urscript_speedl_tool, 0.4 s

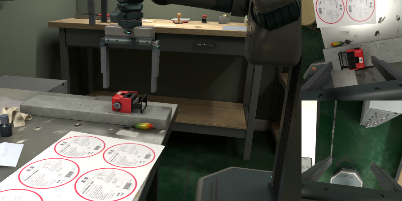R -210 112 1361, 0 100 0, 21 0 98, 128. L -53 249 888, 0 100 0, -98 0 22, 128. Camera 353, 1 31 95, 100 -3 0

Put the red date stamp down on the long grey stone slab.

speedl(in_tool([-0.001, 0.001, 0.000, 0.00, 0.00, 0.00]), a=5) # right
rq_move(0) # right
speedl(in_tool([0.001, -0.002, -0.087, 0.00, -0.01, 0.00]), a=5) # left
rq_move(0) # left
